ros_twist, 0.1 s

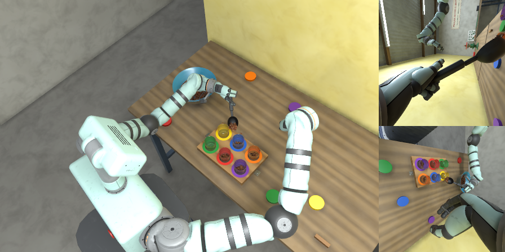R 618 -215 328, 61 -20 -77, -23 88 -41, 26, tips 13 20 104, 17 59 105, 4 59 105. L 661 107 193, 67 -56 -48, 14 73 -67, 0, tips 55 -80 66, 19 -34 51, 4 -35 46. Base. Camera 58 -500 1292, 26 49 -83, 76 -63 -13

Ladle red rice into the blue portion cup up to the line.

right_twist: {linear: {x: 0.001, y: -0.005, z: -0.001}, angular: {x: 0.00, y: 0.00, z: 0.00}}
right_gripper: {position: 0.026}
right_thumb: {thumb_x: 0.000, thumb_y: 0.000, thumb_z: 0.000}
right_index: {index_x: 0.000, index_y: 0.000, index_z: 0.000}
right_middle: {middle_x: 0.000, middle_y: 0.000, middle_z: 0.000}
left_twist: {linear: {x: -0.048, y: -0.167, z: 0.009}, angular: {x: 0.48, y: -0.42, z: -0.17}}
left_gripper: {position: 0.000}
left_thumb: {thumb_x: 0.000, thumb_y: 0.000, thumb_z: 0.000}
left_index: {index_x: 0.000, index_y: 0.000, index_z: 0.000}
left_middle: {middle_x: 0.000, middle_y: 0.000, middle_z: 0.000}
cmd_vel: {linear: {x: 0.000, y: 0.000}, angular: {z: 0.00}}
